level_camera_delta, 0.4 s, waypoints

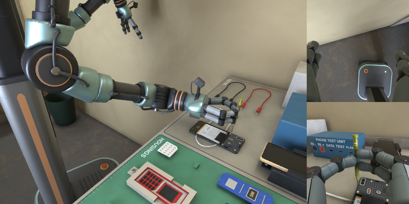R 236 311 468, 93 0 -36, -36 -2 -93, 0, tips 0 -10 130, 12 6 131, -12 6 131. L -106 239 1106, 31 93 20, 55 0 -84, 126, tips 0 75 145, 12 -74 147, -12 -74 147. Base. Camera 398, 0 51 86, 100 0 0

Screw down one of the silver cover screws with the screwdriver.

R501499503500425499500t500517490i500482485m500482483 L499499498500500500500 B500500500
